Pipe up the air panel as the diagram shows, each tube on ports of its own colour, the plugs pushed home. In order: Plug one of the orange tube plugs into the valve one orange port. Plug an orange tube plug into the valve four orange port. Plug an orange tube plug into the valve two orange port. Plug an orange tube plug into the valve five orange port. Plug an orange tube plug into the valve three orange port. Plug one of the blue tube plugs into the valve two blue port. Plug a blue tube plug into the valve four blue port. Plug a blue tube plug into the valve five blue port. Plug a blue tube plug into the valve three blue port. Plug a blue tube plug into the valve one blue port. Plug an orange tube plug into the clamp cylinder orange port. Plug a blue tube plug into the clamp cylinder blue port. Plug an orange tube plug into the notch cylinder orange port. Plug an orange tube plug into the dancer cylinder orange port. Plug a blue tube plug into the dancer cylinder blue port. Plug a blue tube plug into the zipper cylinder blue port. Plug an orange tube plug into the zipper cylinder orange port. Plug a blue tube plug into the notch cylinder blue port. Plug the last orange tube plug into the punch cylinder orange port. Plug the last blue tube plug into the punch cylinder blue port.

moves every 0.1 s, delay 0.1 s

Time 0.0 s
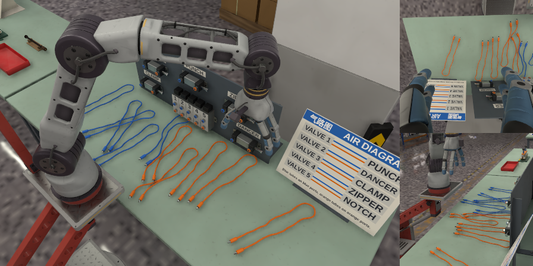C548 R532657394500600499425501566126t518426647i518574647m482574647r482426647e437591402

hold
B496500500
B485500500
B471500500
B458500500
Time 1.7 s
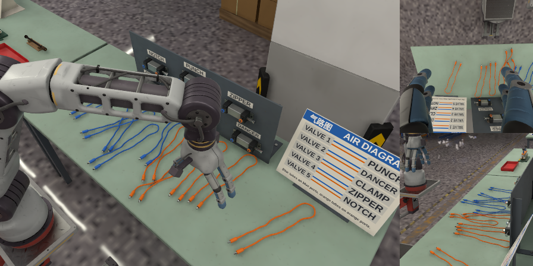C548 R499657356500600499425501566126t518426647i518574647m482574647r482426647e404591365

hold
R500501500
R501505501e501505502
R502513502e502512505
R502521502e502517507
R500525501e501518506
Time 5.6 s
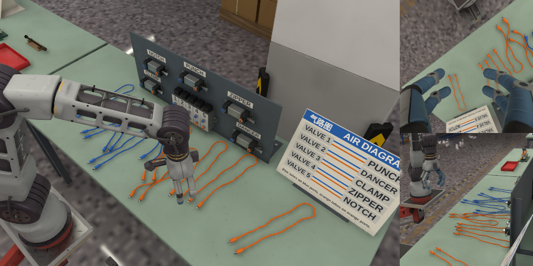C548 R483693377503600500478501598067t518454647i518537639m482537639r482463639e392604376

R480520526500523500500t500509490i500490494m500490494r500510494
R480520527500524499500t500509488i500490498m500490498r500510498
R480519527501524499500t500509489i500490499m500490499r500510499
R480519526501523499500t500509494i500490500m500490500r500510500
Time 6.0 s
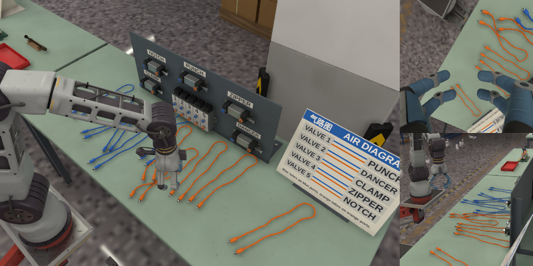C548 R474702389504600498514501599043t518466635i518525631m482525631r482475631e386602379

R480520526500523500500t500507497i500495500m500495500r500505500
R479520527500523500500t500506499i500495500m500495500r500505500
R479520527500523499500t500505500
R480520527500524499500t500507500i500497500m500497500r500503500
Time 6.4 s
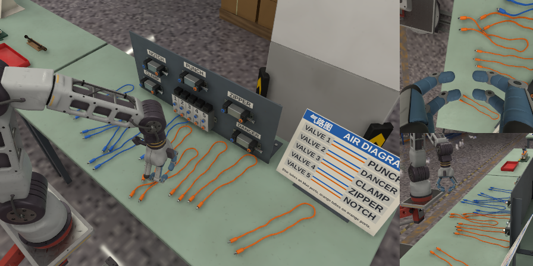C548 R465711403504600497551500586025t518475631i518517631m482517631r482483631e383602383

R480520527500524500500t500506500
R480520526500523500500t500506500
R480520526500523499500t500505500
R480520527499523500500t500502499i500497498m500497498r500503498
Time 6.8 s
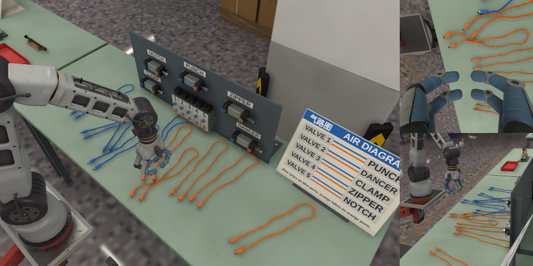C548 R457719413504600495575500566017t518482631i518515631m482515631r482485631e384602385

R480520527499524500500t500501500i500500499m500500499r500500499
R480520527500524500500t500501500i500501500m500501500r500499500
R480519526500523499500
R480520525499522500500i500501501m500501501r500499501
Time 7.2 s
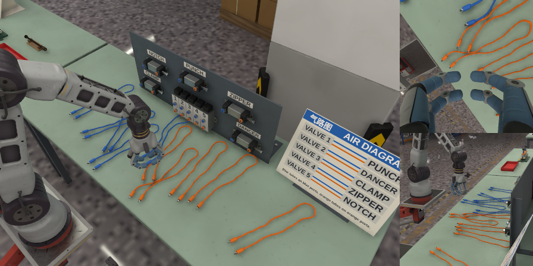C548 R447729427503600493595500532015t518484631i518515630m482515630r482485630e387604393

R482518524500521500500
R484516522500519500500
R487513518500516500500
R490511514500513500500
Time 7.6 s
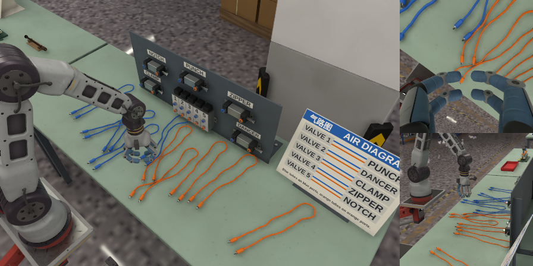C548 R441736435501600491600500506015t518485631i518516631m482516631r482484631e389605399

R493507509500509500500
R495504506500505500500
R497502504
R499501502500501500500
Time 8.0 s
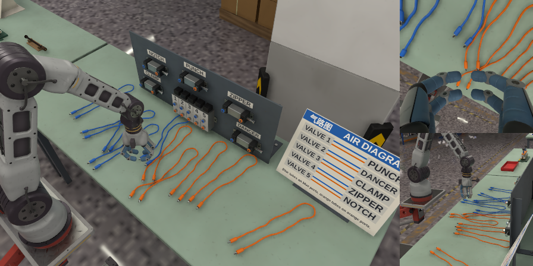C548 R438739439500600491600500494015t518485631i518516631m482516631r482484631e390606402

hold
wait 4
R501500500
hold
hold
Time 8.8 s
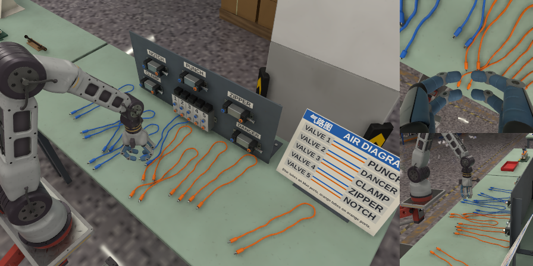C548 R438739440500600491600500494015t518485631i518516631m482516631r482484631e391607403

hold
R500504501
R500510501
R499525502500499500500
R499539502
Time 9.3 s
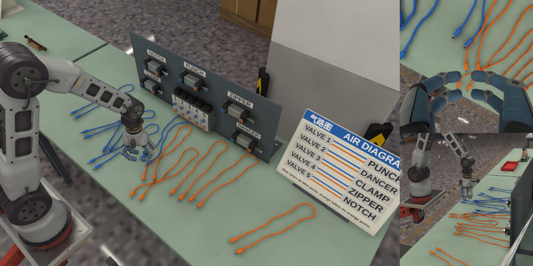C548 R438741440500600491600500494015t518485631i518516631m482516631r482484631e392607404

R499548503500499500500
R499548502500498500500
R500541501
R500531500
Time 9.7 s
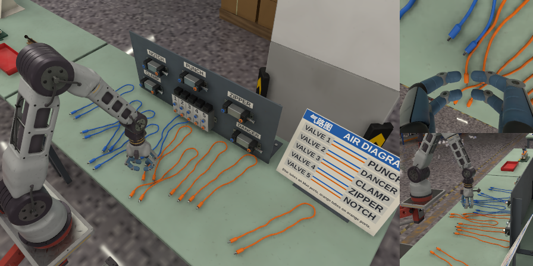C548 R438762441499600490600500496015t518485631i518516631m482516631r482484631e406618417

R500521500
R500513500
R500506500
R500503500
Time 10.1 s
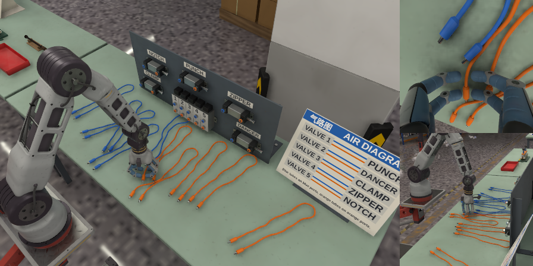C548 R438771441500600491600500496015t518485631i518516631m482515630r482484631e410622421

hold
hold
hold
Rt500501500i500499500m500499500r500501500
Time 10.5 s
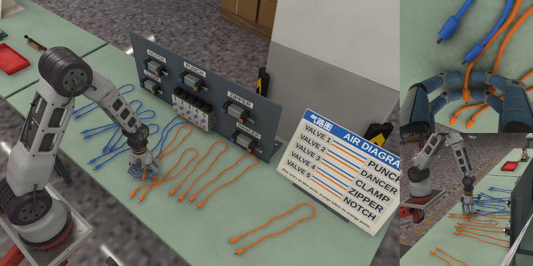C548 R438771441500600491600500496015t518485630i518515630m482515630r482484631e410622421

Rt500505500i500495500m500496500r500505500
Rt500503499i500495498m500496498r500505498
Rt500506497i500490495m500490495r500510495
Rt500508495i500487492m500486492r500514492
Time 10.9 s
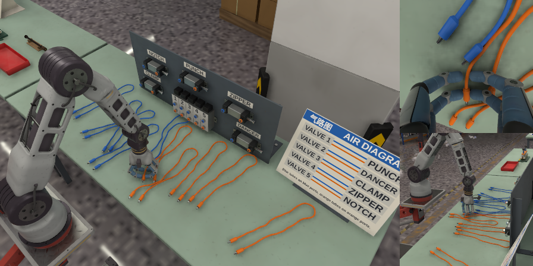C548 R438771441500600491600500496008t518488630i518512630m482513630r482487631e410622421

Ri500489494m500487493r500513493
Rt500506497m500486493r500514493
R500498500t500506497i500490495
R500495500t500507497
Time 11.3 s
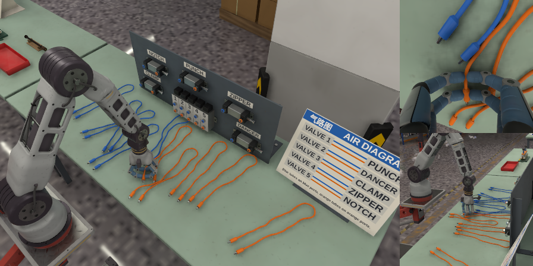C548 R438771441500600491600500496001t518491628i518508628m482511630r482488630e410622421

R500486500m500485492r500515492
R500478500i500489494
R499478500t500507496
R500485501t500508496m500484491r500516491
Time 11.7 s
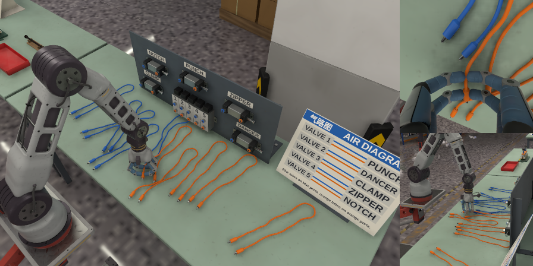C548 R438765441500600491600500496001t518491629i518508629m482511631r482488630e406619418

R500492500i500488493
hold
R500500500t500505497i500491496m500488494r500512494
Rt500503498i500495498m500492496r500509496
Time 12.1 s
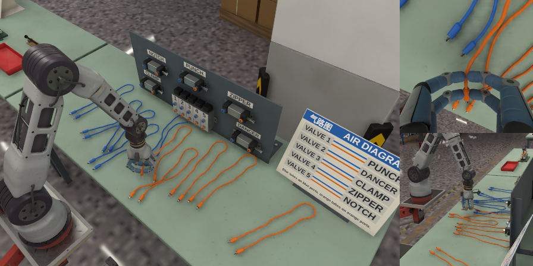C548 R438761441500600491600500496001t518492630i518509629m482511631r482488631e404616416

hold
R500499501t500505497i500492496m500489494r500511494
R500499502500498500500t500506496i500490495m500487493r500513493
R501496507500491500500i500490494
R502491515500480500500
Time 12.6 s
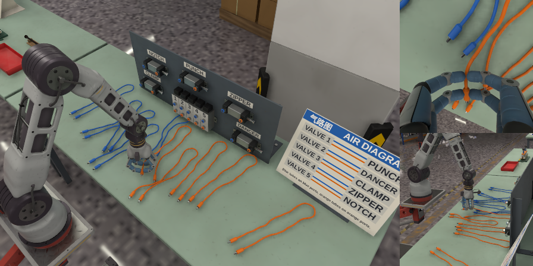C548 R438760442500600491600500502001t518491630i518508630m482511631r482488631e403616416

R503486525500469500500m500487492
R503484533499458500500t500507496i500489494m500486492r500514492
R504485539499451499500t500509495i500487492m500483490r500517490
R504489541499448499500t500510493i500485490m500481488r500519488
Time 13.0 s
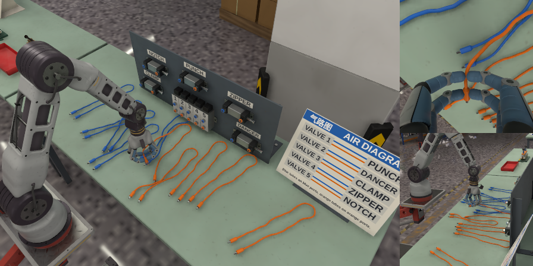C548 R439755454505599491587500550001t518492630i518508630m482511631r482488631e400615418

R504493541499447499500t500512492i500482488m500479486r500521486
R504495541500446499500t500513491i500480487m500477484r500524484
R505496541500446499500t500514490i500478484m500475482r500526482
R505497541501447499500
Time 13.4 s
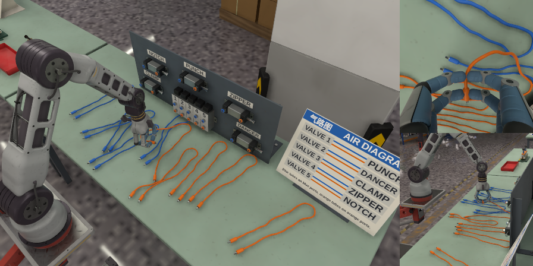C548 R442751474513599498514501599000t518493630i518509630m482511631r482488631e397618425

R506499540501449499500t500514490
R509502540501452499500m500474481
R513506540501458499500
R517511538501468499500
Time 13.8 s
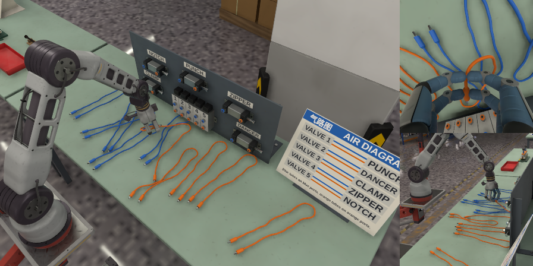C548 R446752492512599507446500584000t518493630i518509630m482511631r482488631e400624432

R519514535501477499500
R520514530501486500500
R518511524501492500500t500512492i500481487m500478485r500522485
R513508516t500508495i500486492m500483490r500517490
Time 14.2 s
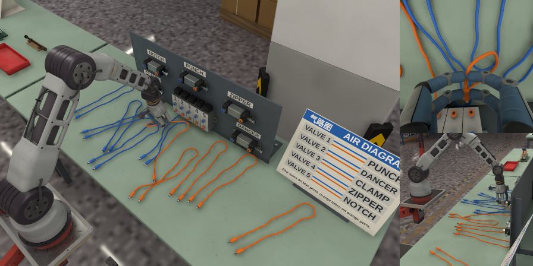C548 R454758506510599511427500568000t518493630i518509630m482511632r482488631e406634441

R508504509t500506496i500489494m500486492r500514492
R504501504
R501500502
hold
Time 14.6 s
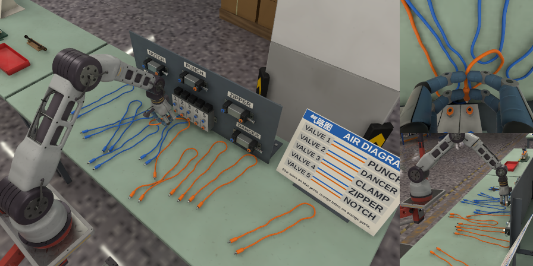C548 R457759508510599511426500568001t518492630i518509631m482511632r482489631e408636442

hold
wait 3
R501500501500499500500
R503500503
R504500506499499501500
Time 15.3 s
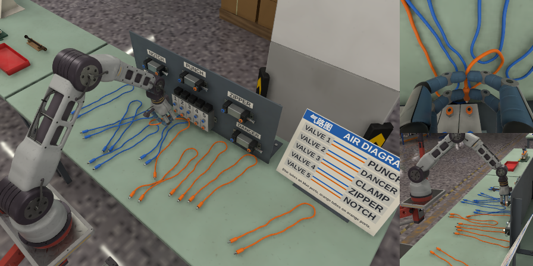C548 R457759509511599511426500567001t518492630i518509631m482511632r482489631e408636442

R505500509
R506499510499499501500
R506499509498499501500
R506500508
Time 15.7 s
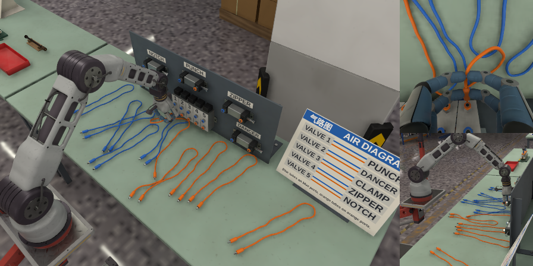C548 R459758513509599509425500566001t518492630i518509630m482511632r482489631e410640445

R505500506
R503500504
R503501503t500507495i500488492m500485491r500515491
Rt500509494i500486490m500483489r500517489
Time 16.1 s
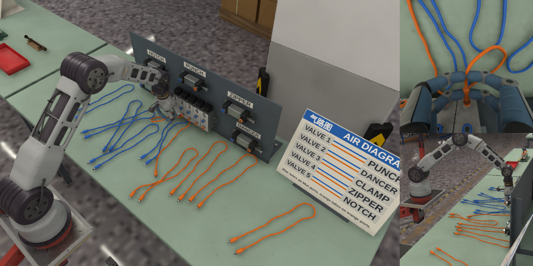C548 R461759514508599509425501566001t518492630i518509630m482511632r482489631e411642446

Rt500510493i500483489m500480487r500520487
Rt500512492i500481487m500478485r500522486
Rt500513490i500479485m500476483r500524483
R501500502t500515489i500478483m500474481r500526481
R502500503
R503500504
R505500506
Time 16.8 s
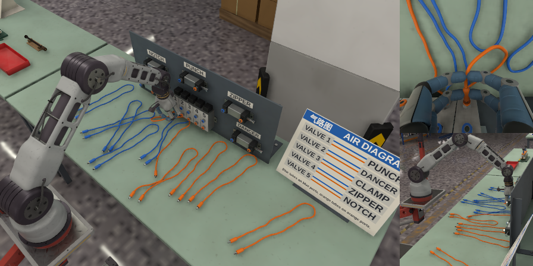C548 R461759515508599509425501566000t518493630i518509630m482511631r482488631e411642446

R507500508
R507499508r500526482
R507498508m500475482
R505499506
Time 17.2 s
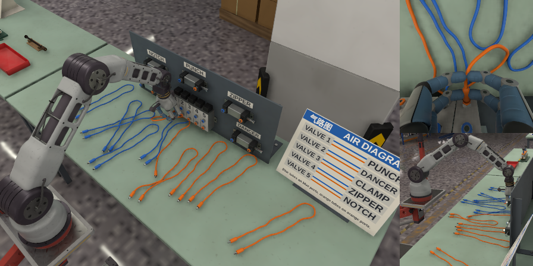C548 R462759516508599509425501566000t518493630i518509630m482510631r482489631e411643447

hold
hold
R503499502
R500499499
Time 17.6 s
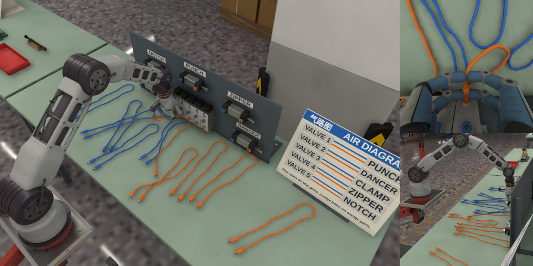C548 R462759516508599508425501566000t518493630i518509630m482510631r482489631e411644447

R499499499
R499499499
hold
hold
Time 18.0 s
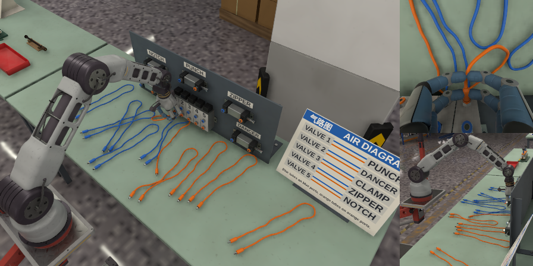C548 R462759516509599509425501566000t518493630i518509630m482510631r482489631e411643447

Rr500526481
hold
hold
hold
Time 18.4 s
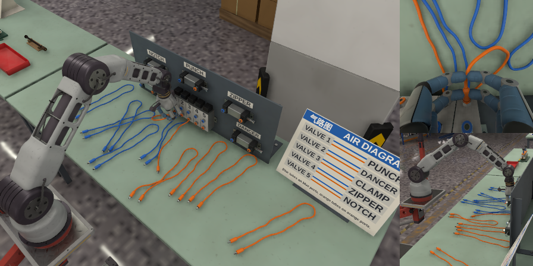C548 R462759516508599509425501566000t518493630i518509630m482510631r482489631e411643447

Rt500514490i500478484r500525482
R500500499t500508494i500485490m500482488r500518488
Rt500499498i500497497m500495495r500506495
R500499500t500493501i500506500m500504499r500497499
R500499500t500492501i500507500m500505499r500496499
R499498499t500493501i500508501m500505500r500495500
R498495498500501500500t500497500i500504501r500497500
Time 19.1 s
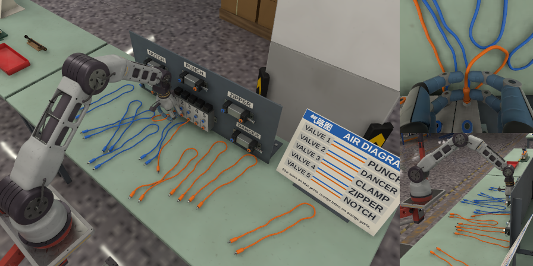C548 R462758516509599509425501566009t518487630i518512630m482513630r482487630e411643447

R496491495500503500500i500501500m500501500r500499500
R491487489500508500500t500501500
R485483483500514500500i500499500m500499500r500501500
R480480475500521501500
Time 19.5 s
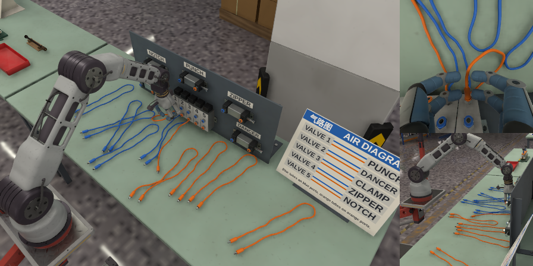C548 R460755513509599508429501570016t518484630i518516630m482516631r482484630e409639444

R478480468500527501500
R481483459499534501500
R485488453499540501500
R489491447499545501500
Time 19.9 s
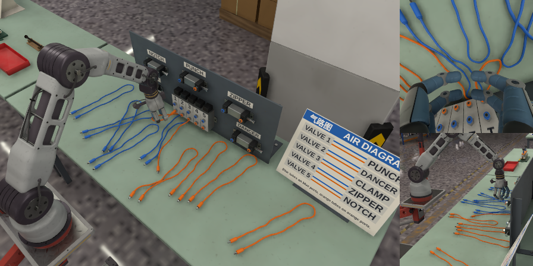C548 R450746496511599504470500595014t518485630i518515631m482515631r482485630e400623432

R492493442499549501500
R495495440499550501500
R495496440499550501500
R495495440499551501500
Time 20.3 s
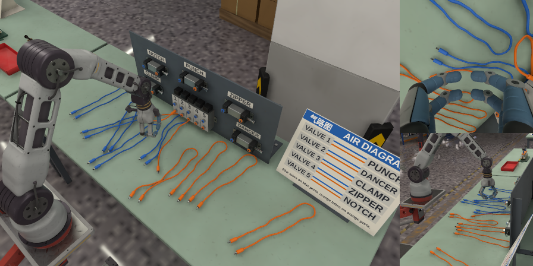C548 R447743474510599497532499595014t518485630i518515631m482515631r482485630e397616422

R495495439500551500500
R495495439500551500500
R495495440500551501500
R495495441499549501500
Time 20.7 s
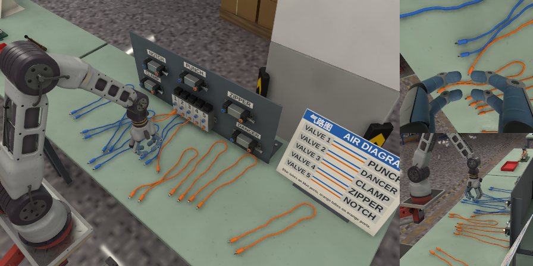C548 R444741444504600492593499536014t518485630i518515631m482515631r482485630e394608404

R495496444499547500500
R496497454500539500500
R497497465500529500500
R498498479499518500500
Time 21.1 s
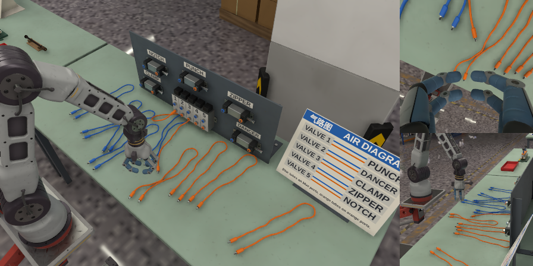C548 R442740423498600492598500478014t518485630i518515631m482515631r482485630e391605395

R500499490499508500500
R500500497
hold
R500500501499500500500
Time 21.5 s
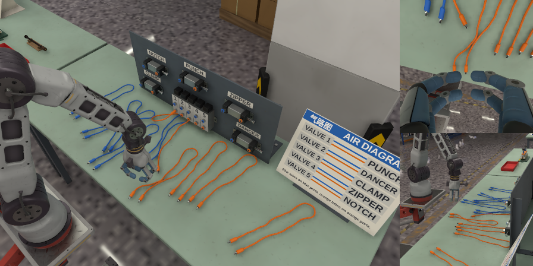C548 R441739417497600492592500462014t518485630i518515631m482515631r482485630e390604393

hold
hold
R500504500
R500510499501501500500
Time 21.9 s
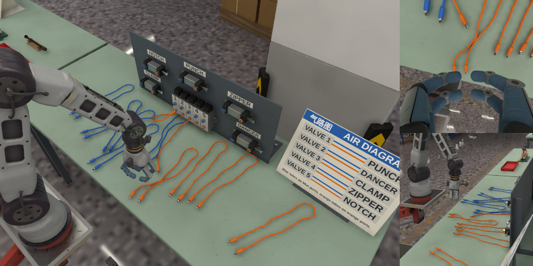C548 R441739418497600491592500462014t518485630i518515631m482515631r482485630e390605393

R500524498500503500500
R500538497500504500500
R500547497500504500500
R500547497500503500500
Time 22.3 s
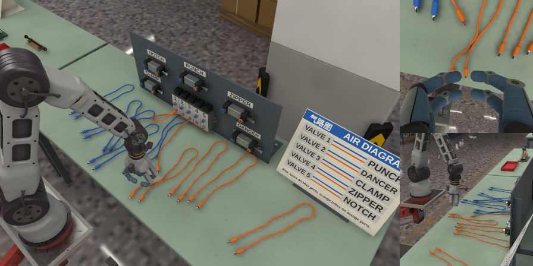C548 R441749417496600492591500458014t518485630i518515631m482515631r482485630e398608397

R500541499
R500531499501501499500
R499521500
R499513500
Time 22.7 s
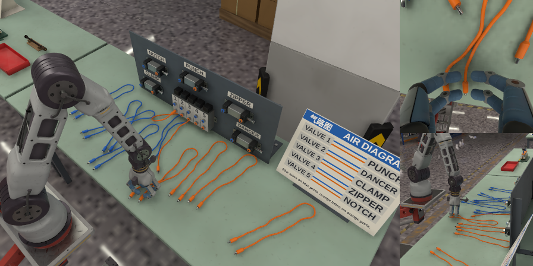C548 R441767416496600492589500455014t518485630i518515631m482515631r482485630e413617404

R500506500
R500503500
R500501500
hold
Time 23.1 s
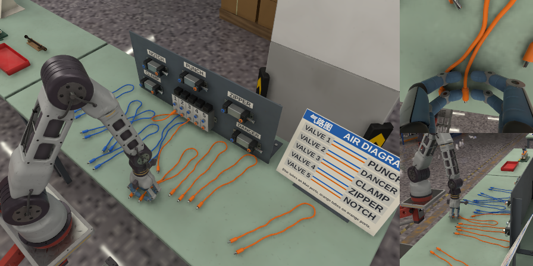C548 R441771416496600493589500455014t518485630i518515631m482515631r482485630e416619406

hold
Rr500499501
Rt500503500i500497500m500497500r500503500
Rt500501499i500498499m500498499r500501499
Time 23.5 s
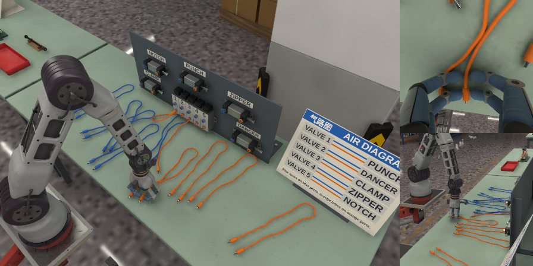C548 R441771416496600493589500455014t518485630i518515631m482515631r482485630e416619406

Rt500504498i500494497m500494497r500506497
Rt500507496i500489494m500489494r500511494
Rt500509495i500487493m500487493r500513493
Rt500506497i500491495m500488494r500512494
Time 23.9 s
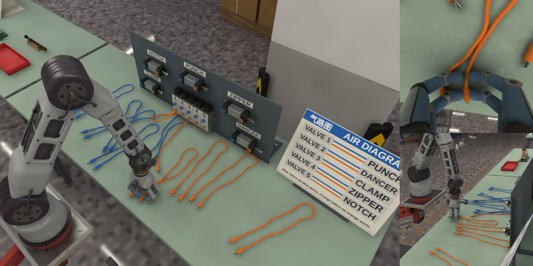C548 R441771416496600493589500455005t518489629i518510628m482512629r482488629e416619406

Rt500506497i500491496m500487493r500513493
Rm500486493r500514493
R500499500t500506497i500490495
R500498500t500507497m500485493r500515493
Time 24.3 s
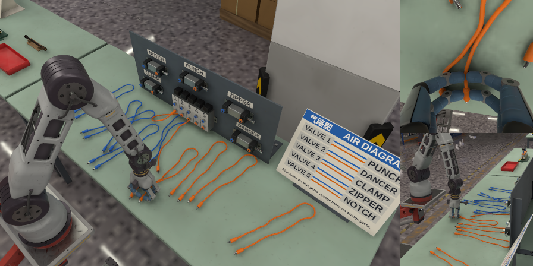C548 R441771416496600493589500455001t518491629i518507628m482512630r482488630e416619406

R500491500t500507496i500490494m500485492
R500480500t500508496i500489494r500516491
R500477500m500484491
R500482500
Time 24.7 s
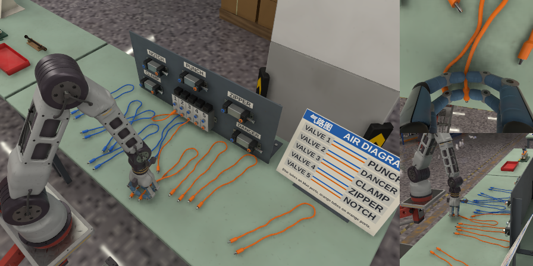C548 R441765416497600493589500455000t518491629i518508629m482511631r482488631e410615403

R500489500i500488493
Rt500508495r500517490
hold
hold
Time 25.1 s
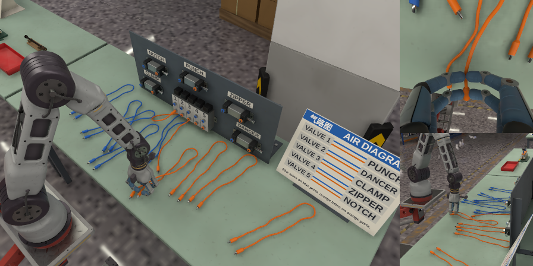C548 R441761416497600493589500455000t518491630i518508629m482511631r482488631e407613401

R501499501500498500500
R502498504500495500500t500512492i500482488m500478485r500522486
R505496511499486500500t500514490i500480486m500475482r500525483
R509493519499476500500i500479485r500525482
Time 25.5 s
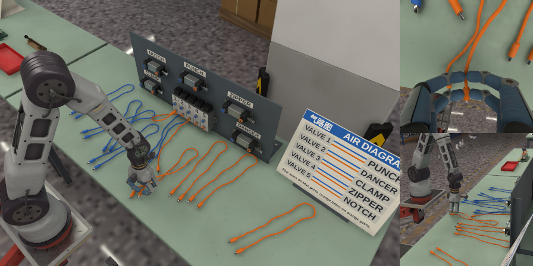C548 R442760417497600492592500461000t518491630i518508629m482512631r482488631e407613403

R513489528500466501500m500474481
R516486534500457501500t500515490
R517485538500452500500
R518485539500451500500r500526482
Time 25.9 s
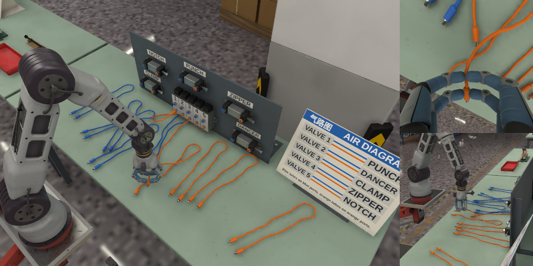C548 R448755430501600491599500516000t518492630i518508629m482512632r482488631e405613408

R518487538500450500500i500478484
R517489536500450499500
R517491535500450499500t500515489
R517494535500449500500r500526481
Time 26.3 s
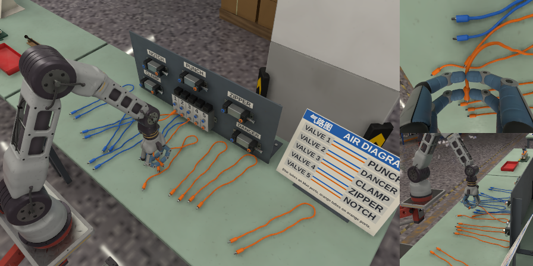C548 R455750445507599493568500573000t518492631i518508630m482512632r482489631e404614411

R516496534501449500500
R516497533501450499500m500473480
R517499533501452499500
R518501533501454499500
